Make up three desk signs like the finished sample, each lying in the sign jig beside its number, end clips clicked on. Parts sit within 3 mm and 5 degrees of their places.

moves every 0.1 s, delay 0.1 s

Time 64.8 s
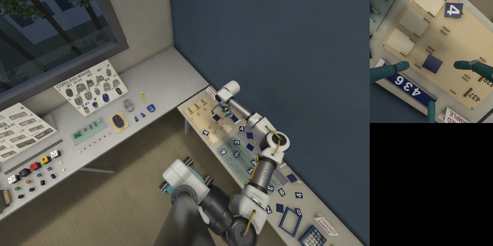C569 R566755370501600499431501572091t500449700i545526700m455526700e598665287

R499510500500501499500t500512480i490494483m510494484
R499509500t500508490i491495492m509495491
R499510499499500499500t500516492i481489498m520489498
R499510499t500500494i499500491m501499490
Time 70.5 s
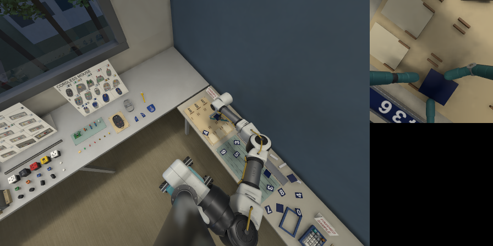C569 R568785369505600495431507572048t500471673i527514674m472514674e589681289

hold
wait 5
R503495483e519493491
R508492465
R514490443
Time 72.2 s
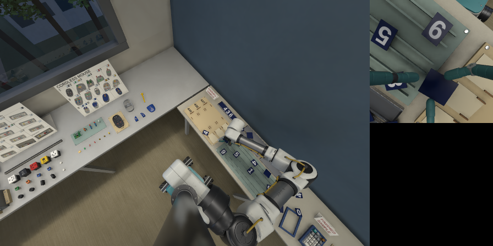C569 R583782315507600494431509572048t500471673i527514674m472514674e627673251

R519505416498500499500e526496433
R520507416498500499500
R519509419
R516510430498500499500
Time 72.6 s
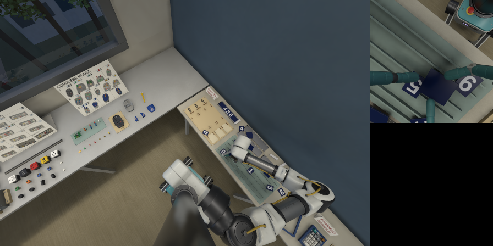C569 R589784291508599493431511572048t500471673i527514674m472514674e634672235

R512510445
R507509466
R503508484
R500506495
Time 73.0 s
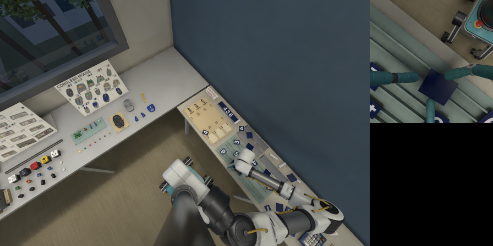C569 R593787275509599492431512572048t500471673i527514674m472514674e636673218

R498504500
R498500500t500497506i498501505m502501505
R498496500t500492515i503504514m497503514
R499491500t500494517i502502515m498503515
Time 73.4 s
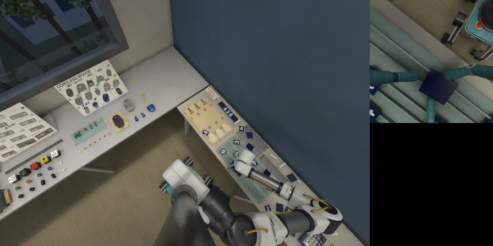C569 R593788274509599491431512572050t500469677i527515677m472515678e636674217

R499488500t500494513i507505514m494505514
R499486500t500496506e502490497
R499486500i505503505m495503505e503488497
R499484500m499500501e502490496
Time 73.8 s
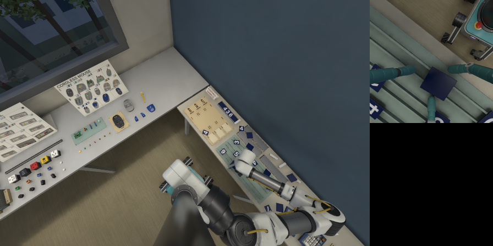C569 R593785274509599492431512572068t500460694i536521695m465521695e637672216

R499483500i499500499m500499499e502490495
R499487500i499499499m501499499
R499492500
hold
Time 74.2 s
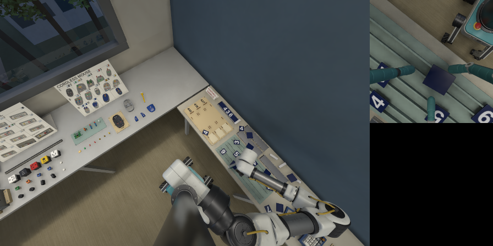C569 R593780274509599492431512572068t500460694i535520695m465520695e637669216

hold
hold
R514492499501503500500t500497506i502501505m498502505
R531485497502506500500t500493506i506504505m494504505
R553481494503513500500
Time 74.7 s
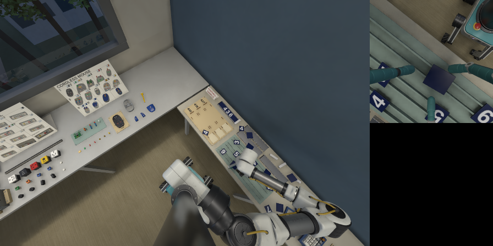C569 R595779274509599492432512573074t500457698i538521698m463522698e638667212

R568482492503518501500t500497500
R578487491504523502500e498480448
R582492491505525502500
R583497491505527502500
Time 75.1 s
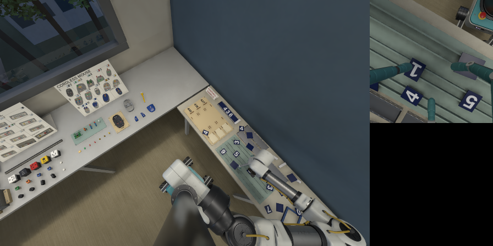C569 R613775272507600494445509583082t500453699i541524700m459524700e638662200

R583502491505527502500
R583507491504526502500
R580513491503523502500e499500496
R568515492502518502500
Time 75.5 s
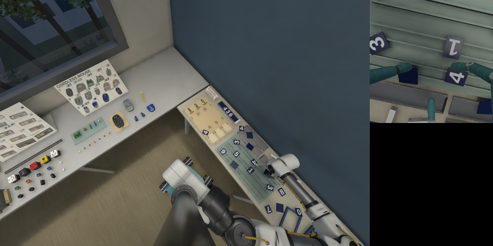C569 R639775270502600497471503596082t500453699i541524700m459524700e636659190

R551516494502512501500
R530512496501507500500
hold
hold
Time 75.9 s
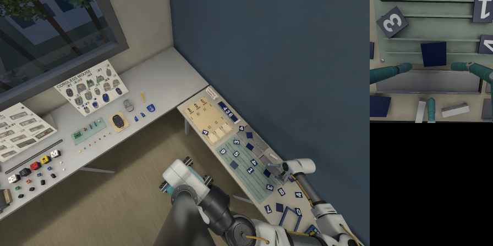C569 R658781267499600499488501599082t500453699i541524700m459524700e636661192

hold
hold
hold
R498504501
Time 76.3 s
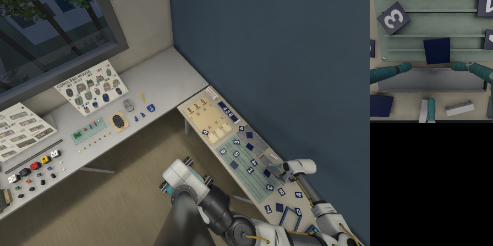C569 R659781267500600499489500599082t500453699i541524700m459524700e636661192

R498509501501500499500
R498512501
R498511500t500503500i498498500m502498500
R499507500t500505500i496497500m504497500
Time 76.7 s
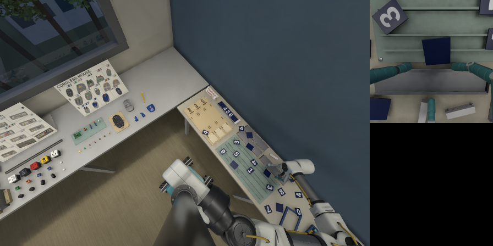C569 R659785268500600500489500599081t500453699i541524700m459524700e636663193

R499504500t500505498i496497499m504497499
R499502500t500503496i497499497m503499497
Rt500507500i490495499m510495499
R499501499t500514500i481490498m520488497
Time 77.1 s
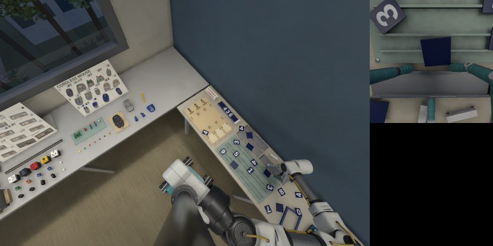C569 R659786268500600500489500599073t500458696i537521698m462522698e636663193

Rt500516499i480490497m524486496
Rt500513498i485497498m524485495
Ri489503498m521486496
R498498500i489505499m520485497
R498496500t500509499i489505499
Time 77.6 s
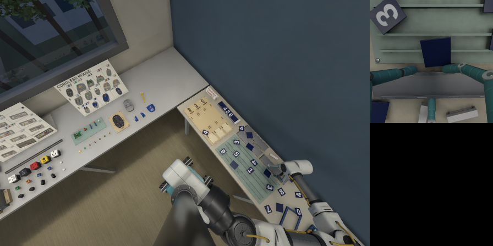C569 R660786268501600501489499599062t500464698i529512698m462523699e636663193

R498492500i488506499m520483496
R499487500t500510498i485503497m529477492
R499481500t500512497i484492495m529484493
R498477501t500513497m530484493
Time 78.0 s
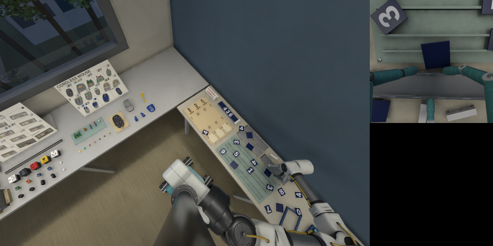C569 R659784267500600500489500599061t500466698i527515698m460521699e636663192

R498481501
Rt500509498i484500497m529482493
Ri484502498m529480493
hold
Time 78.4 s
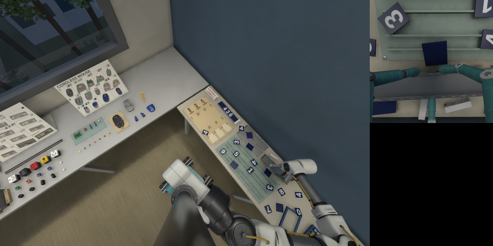C569 R659779268500600500489500599056t500469697i526508697m461523699e636661191

Ri484504497m527481493
hold
R499501499
R499507499
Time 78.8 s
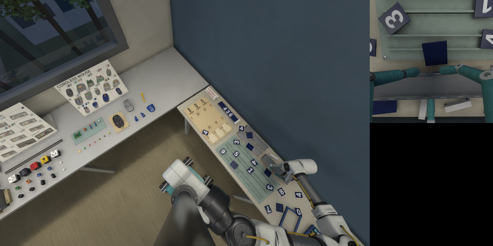C569 R659779268500600500489500599056t500469697i525509697m460522699e636661191

R498512499i484504497
R498515499
R498514499
R499510499e501503506
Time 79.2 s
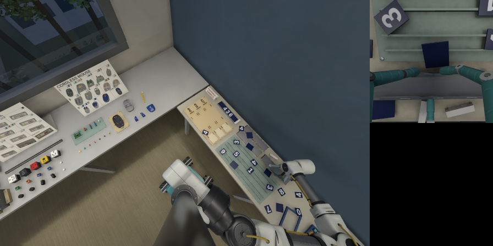C569 R659783268500600500489500599056t500470697i524510697m459522699e636662191

R499505500t500504500i492501499m515491498
Rt500499500i500499500m501500500
Rt500499502i501500501m499500500
Rt500499502i501501501m499500500
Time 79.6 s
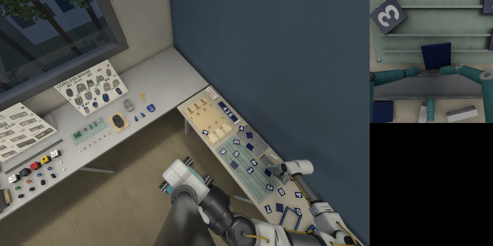C569 R659786268500600500489500599059t500468698i525509697m457523700e636663193

R498499499t500498501i502502501m499500500
Rt500497500i503503501m499501500
Rm499501500
Ri503503501
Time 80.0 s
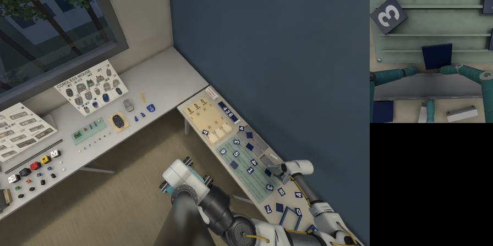C569 R659785267500600500489500599062t500465699i526510698m456524700e636663193

R498499500i504503501
hold
Ri505502502
hold
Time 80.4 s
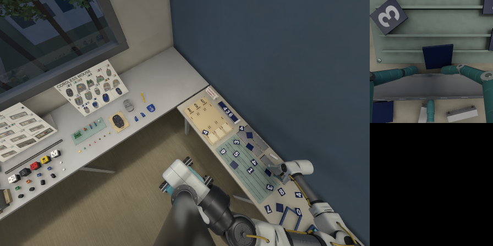C569 R659785267500600500489500599064t500465699i527512698m455524700e636663193

hold
Ri504501501m501499500
Rm503498500
Ri501500500
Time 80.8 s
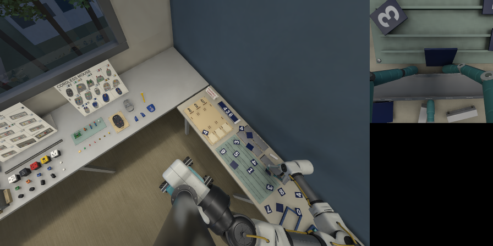C569 R659786267500600500489500599066t500465699i530513700m456524700e636663193

Ri499499499
Ri498499499m502499500
hold
Rm502499500
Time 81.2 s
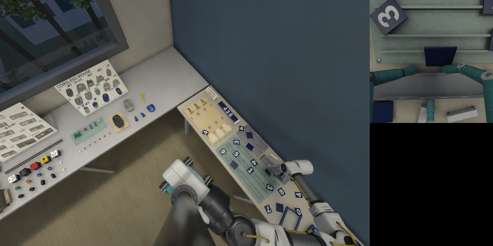C569 R659786267500600500489500599064t500465699i529512699m457523700e636663193

Ri499499500
Rm503498499
hold
hold
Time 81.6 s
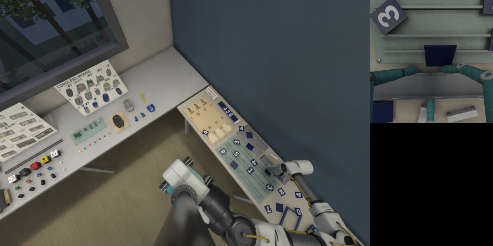C569 R659786267500600500489500599063t500465699i528512699m458522699e636663193

hold
Rt500501500
Ri499500500
hold
Rm503499500
Ri498500499
Ri498500500
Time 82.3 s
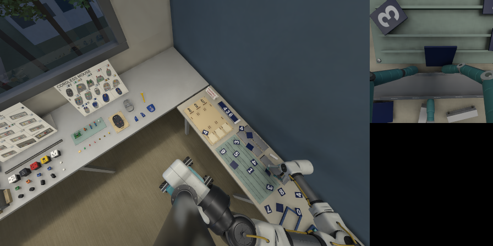C569 R659786267500600500489500599063t500465699i528512699m458523699e636663193

Rt500500501
hold
hold
Rt500501500
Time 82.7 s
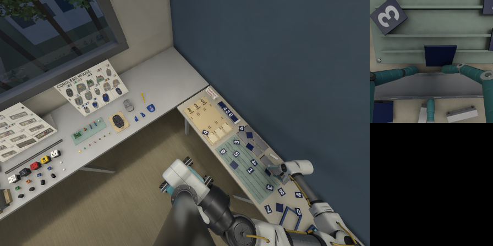C569 R659786267500600500489500599063t500465700i528512699m458523699e636663193

Rm503498501
hold
Rt500501499i498500499m503498500
hold
hold
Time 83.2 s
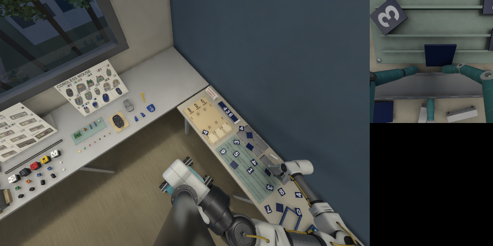C569 R659786267500600500489500599062t500465700i528512699m458522700e636663193

hold
hold
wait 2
Ri498500500m503498499
hold
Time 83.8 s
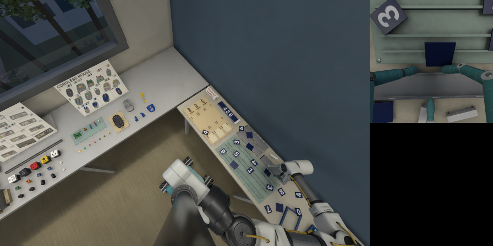C569 R659786267500600500489500599062t500465699i528512698m458522700e636663193

hold
hold
hold
Rt500499500i499500501
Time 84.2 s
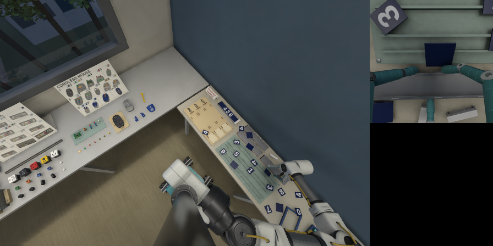C569 R659786267500600500489500599062t500465699i528512698m458522699e636663193

R499497500t500499500
R499495500
R499489500t500501500
R498480501
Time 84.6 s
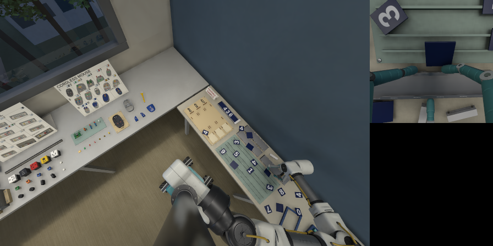C569 R659785267500600500489500599063t500464699i528511699m458522699e636663193

R498477501i499501499m502499500
Rt500494501i506506500m499502501
Rt500491501i510508501
Rt500491500i511508500m499502500
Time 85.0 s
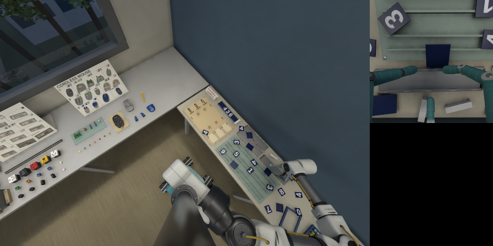C569 R659779268500600500489500599066t500461700i531515699m460522699e636661191

Rt500494500i507506500
Ri504504500
Rt500498500i502502500
R498502500
R498505500499499500500
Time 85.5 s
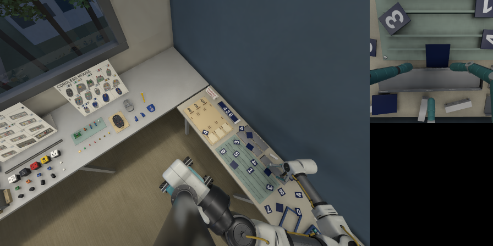C569 R659779268500600500489500599080t500453700i540523699m459523699e636661191

R498505500
R499503500
R499500500500500500500
hold
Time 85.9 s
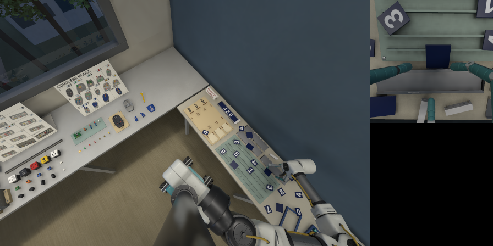C569 R659781268500600499488501599081t500453700i541523699m459523699e636661192

hold
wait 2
R500505502500499500500
R501511503500498500500
R500513503
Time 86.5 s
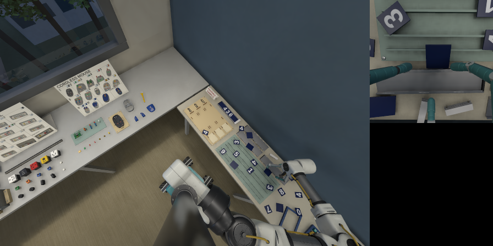C569 R659781268500600500488500599081t500453700i541523699m459523699e636661192

R499511502t500503500i498499500m503499500
R499507500t500505499i496498498m504498499
R499504500t500505497i496498498m504498498
R499502500t500502499i498499500m502499500
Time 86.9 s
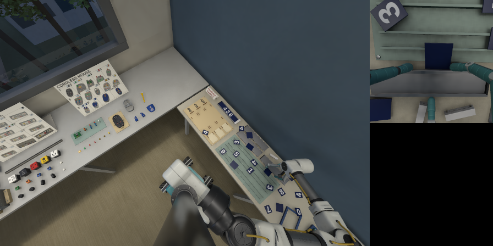C569 R660785268500600500487500599076t500456699i539522699m462522699e636663194

R499501500t500508500i490494500m512493499
R498501500t500515499i480489498m521488497
R498501500t500517498i479490497m524486496
Ri484497498m524485496
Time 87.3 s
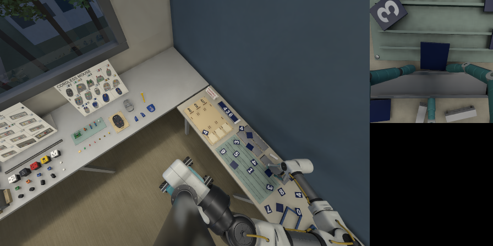C569 R660786269500600500487500599066t500461698i532515698m463522698e636664194

Rt500511498i488503498m522486496
R498499500i487505498m522485496
R498497500i486506498m522484496
R498492500
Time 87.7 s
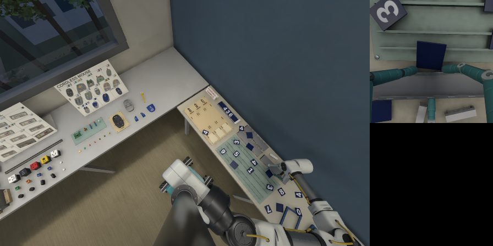C569 R660786269500600500487500599061t500465698i529512698m462522699e637664194

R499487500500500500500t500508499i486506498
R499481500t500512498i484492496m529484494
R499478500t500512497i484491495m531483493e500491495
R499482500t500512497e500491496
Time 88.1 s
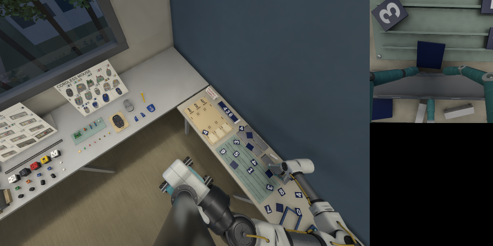C569 R660783269500600500486500599060t500467698i527514698m460522700e636663193

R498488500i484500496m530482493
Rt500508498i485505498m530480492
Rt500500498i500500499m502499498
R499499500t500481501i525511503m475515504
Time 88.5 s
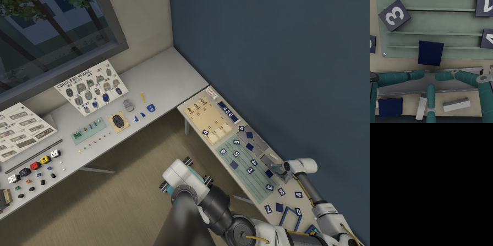C569 R660779269500600500486500599017t500479694i510509694m491504692e636660192

Rt500480500i525511500m474516502
R493497507i517509500
R482492518m495503499
R467489534500500499500i501501500
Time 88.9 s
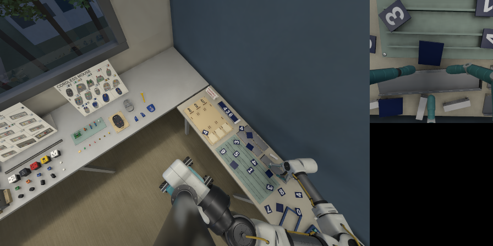C569 R660779269500600500487500599066t500460694i534519694m466519694e636660192

R463489539
R472492529501501499500
hold
hold
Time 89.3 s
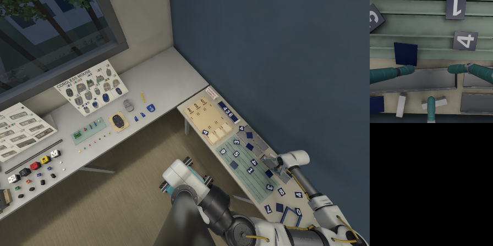C569 R650776280501600500487500599068t500459694i535520694m465520694e637661198

R498499500500500500500
hold
hold
hold
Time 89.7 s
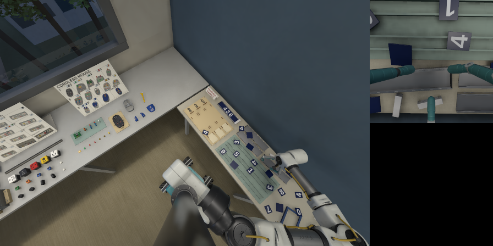C569 R649776280501600501487500599068t500459694i535520694m465520694e637661199

Rt500497505i503502505m498502505
Rt500493505i506504505m494504505
hold
hold
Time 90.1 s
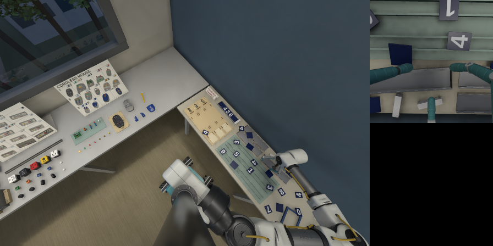C569 R649776280501600500487500599079t500454699i540523699m460523699e637661199

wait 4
R499498500
hold
hold
R510498484
R520498471500500501500
R520498470
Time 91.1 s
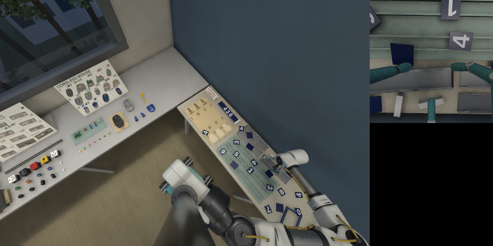C569 R651776278501600500487500599082t500453699i541524699m459524699e637661198

R512499481
hold
hold
hold
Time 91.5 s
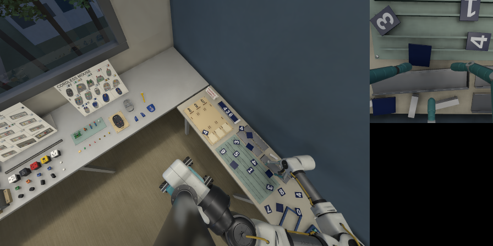C569 R655776272500600501487499599082t500453699i541524699m459524699e636660192

hold
B501504500
B502512500
R498498501 B504520500
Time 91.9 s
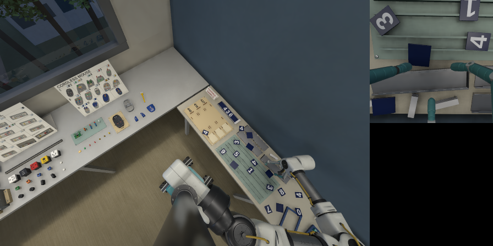C569 R655776273500600501487499599082t500452699i541524699m459524699e636660193

B503519500
hold
hold
hold
